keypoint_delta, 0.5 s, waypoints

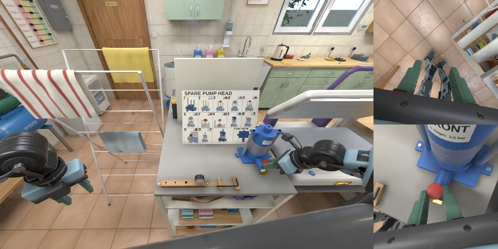R 360 495 320, -28 87 41, 83 0 56, 25. L -338 425 166, 1 100 1, 80 -1 60, 48. Base. Head -8 40. Camera 566, 0 64 77, 100 0 0

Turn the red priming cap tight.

R462500490567500547571500495 L500500501 B500500500
